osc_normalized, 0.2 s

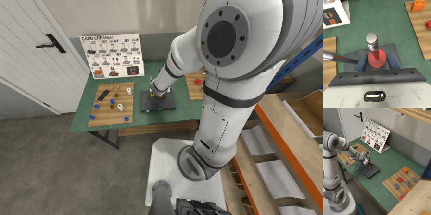R 466 205 113, 64 3 -77, 6 -100 1, 54. Base. Camera -8 156 646, 53 5 -85, 9 -100 0

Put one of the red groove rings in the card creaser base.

[0.000, 0.000, -0.134, 0.000, 0.000, 0.000, 0.20, 0.000, 0.000, 0.000]
